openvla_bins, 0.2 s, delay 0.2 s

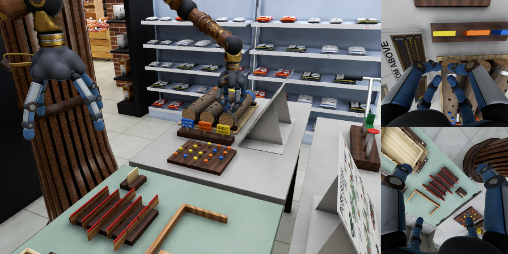R -319 -27 763, 2 91 41, 48 -37 79, 195, tips 0 -110 179, 109 0 179, 0 109 179, -109 0 179. L 189 -92 1369, 2 91 41, -95 15 -27, 29, tips 0 24 179, 24 0 179, 0 -24 179, -24 0 179. Base. Camera 621, -2 -91 -41

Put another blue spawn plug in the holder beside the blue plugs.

128 128 128 128 128 128 255 128 128 128 128 128 128 128 128 128 128 128 128 114 148 98 127 128 128 37 128 128 128 128 128 128 128 128 128 128 128 128 128 128 128
